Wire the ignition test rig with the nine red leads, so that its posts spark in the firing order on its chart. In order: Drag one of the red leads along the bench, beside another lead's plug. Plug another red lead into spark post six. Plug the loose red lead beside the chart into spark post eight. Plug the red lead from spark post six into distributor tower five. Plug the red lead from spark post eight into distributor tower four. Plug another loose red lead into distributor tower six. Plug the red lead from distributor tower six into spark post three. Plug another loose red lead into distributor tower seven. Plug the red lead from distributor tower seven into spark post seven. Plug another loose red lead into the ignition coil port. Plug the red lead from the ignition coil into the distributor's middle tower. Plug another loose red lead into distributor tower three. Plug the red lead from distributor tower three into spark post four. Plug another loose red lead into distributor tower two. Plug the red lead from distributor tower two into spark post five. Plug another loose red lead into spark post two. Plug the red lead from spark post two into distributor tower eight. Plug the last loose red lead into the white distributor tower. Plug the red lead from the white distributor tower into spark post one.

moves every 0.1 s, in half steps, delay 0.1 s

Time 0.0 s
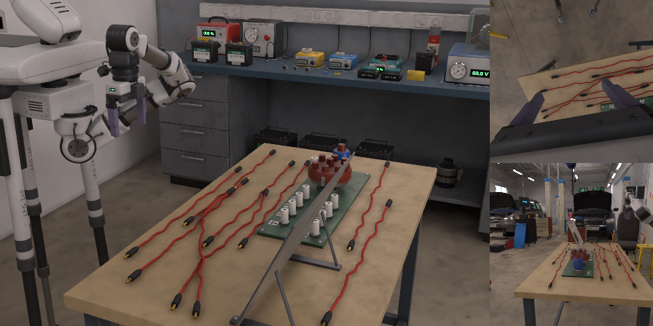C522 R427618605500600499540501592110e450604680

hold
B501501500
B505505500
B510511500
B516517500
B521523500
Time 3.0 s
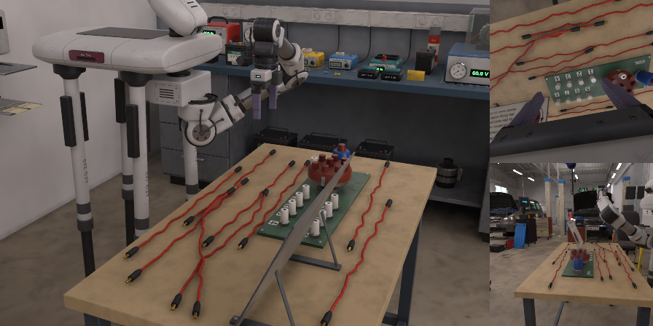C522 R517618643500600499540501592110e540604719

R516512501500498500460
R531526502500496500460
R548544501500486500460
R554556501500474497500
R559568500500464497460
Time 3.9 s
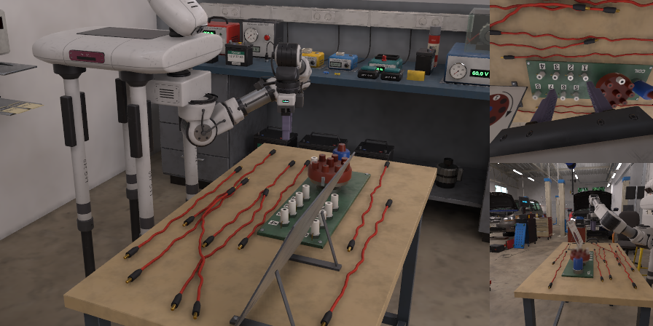C522 R534637644502600500511500599050e543612726

R582564505502462486500
R589560506503462481500
R592554506505464477500
R595548509506466476500
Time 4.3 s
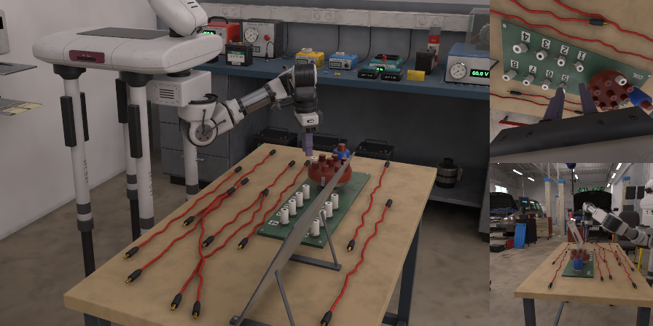C522 R551650645510599504484498599028e543615730

R597542510507468474500e501494490
R598540509507470474500e501492484
R597540507507470474500
R592540509509468476500
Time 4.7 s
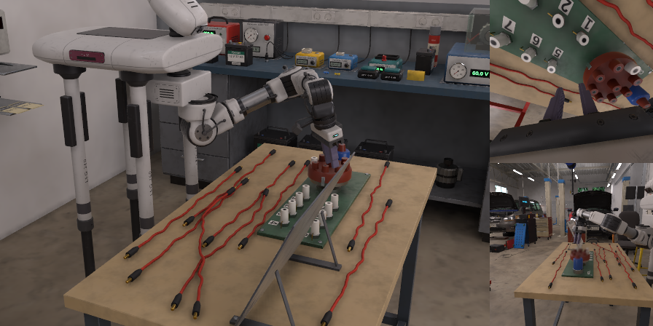C522 R570660647524596513461497592028e544615728

R588538505509464478500
R579536502508462483500
R572536498507462487500e513512447
R566536496505462491500
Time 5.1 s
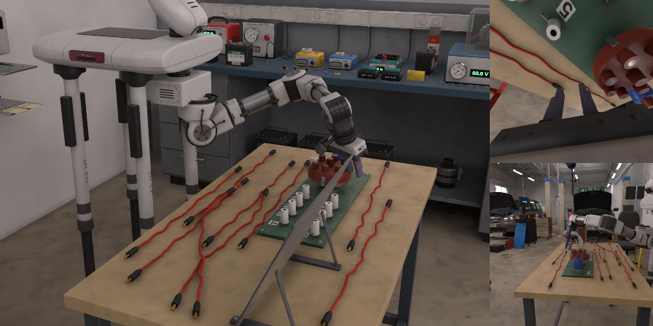C522 R587668649532591526440498580028e546617721

R561534493505460491500
R558534493504460493500
R556534495503462494500
R555532499504466496500
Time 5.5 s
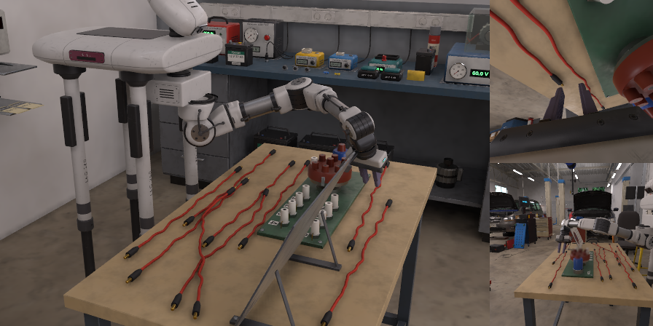C522 R600676648528588538420499560028e549622710

R551530504503472497500
R540524504503480497500
R526516505500488497500e502508477
R513508501501494499500
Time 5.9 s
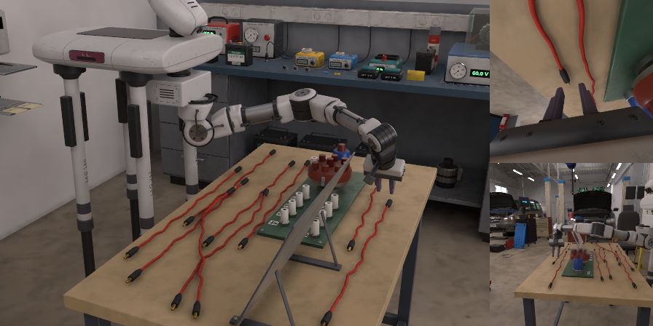C522 R610682649521587545410499543028e551628700

R504500501
hold
hold
hold
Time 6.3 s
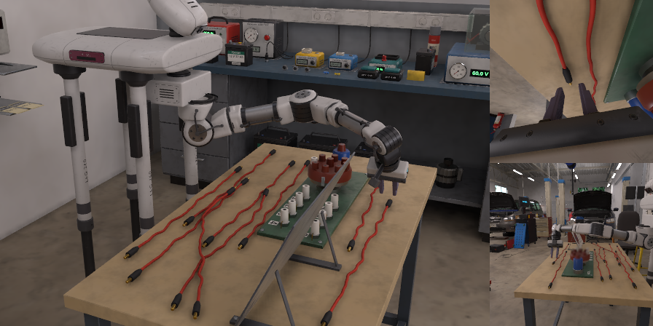C522 R611683649520586546408500540028e551628698

hold
R503514494
R502526491499502499500
R504534493
R504532501
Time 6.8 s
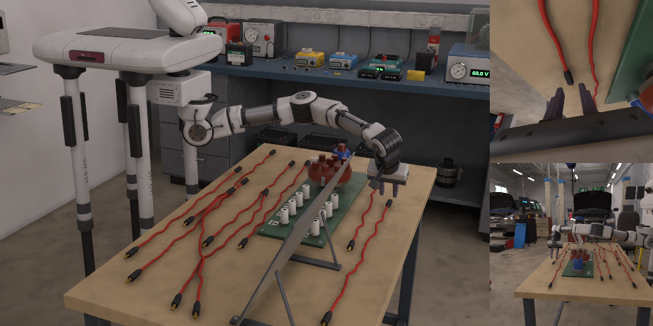C522 R612685648521587546409500541028e551629698

R506528505499500501500
R505526510
R505520510
R503514508
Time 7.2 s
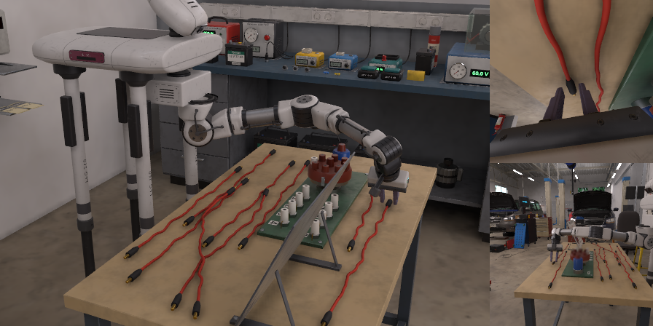C522 R613691649520587545409500541028e552633698

hold
hold
R500500500
R500500500500500500472
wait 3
